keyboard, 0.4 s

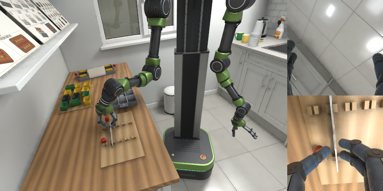R -252 587 665, 0 100 0, 97 0 24, 13, tips 0 -16 145, 12 14 147, -12 14 147. L 650 943 838, 36 87 -35, -62 50 61, 126, tips 0 75 145, 12 -74 147, -12 -74 147. Base. Camera 1539, -5 53 85, 100 10 0

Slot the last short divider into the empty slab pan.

R> f30
